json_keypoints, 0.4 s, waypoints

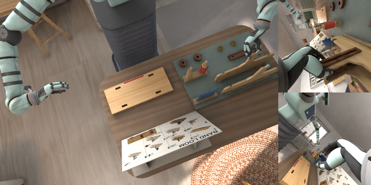R 380 -409 252, -1 71 -70, 0 70 71, 30, tips 12 18 104, 18 61 105, 3 61 105. L 550 463 192, 82 0 -58, 0 100 0, 20, tips 13 -17 104, 12 -63 105, 5 -37 56. Base. Camera 822 -116 1117, -32 2 -95, 36 93 -10
{"right": {"points": [381.0, -494.1, 336.7, 380.2, -426.6, 234.3, 380.3, -391.2, 270.0], "thumb": [12.4, 17.9, 104.2], "index": [17.8, 60.9, 105.0], "middle": [3.5, 60.6, 105.0]}, "left": {"points": [451.5, 462.9, 260.6, 549.7, 482.7, 191.6, 549.7, 443.0, 191.5], "thumb": [12.8, -17.4, 104.2], "index": [12.5, -62.7, 105.0], "middle": [5.4, -36.8, 56.2]}, "base": [0.0, 0.0, 0.000]}

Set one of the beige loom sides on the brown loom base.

{"right": {"points": [381.0, -494.2, 336.6, 380.3, -426.7, 234.2, 380.4, -391.2, 270.0], "thumb": [13.0, 17.8, 103.9], "index": [17.8, 61.0, 105.0], "middle": [3.5, 61.1, 105.2]}, "left": {"points": [451.8, 462.2, 275.9, 549.9, 474.7, 206.9, 549.9, 449.7, 206.9], "thumb": [18.2, -60.8, 82.3], "index": [20.6, -18.5, 81.1], "middle": [5.4, -36.8, 53.8]}, "base": [0.0, -0.2, 0.000]}
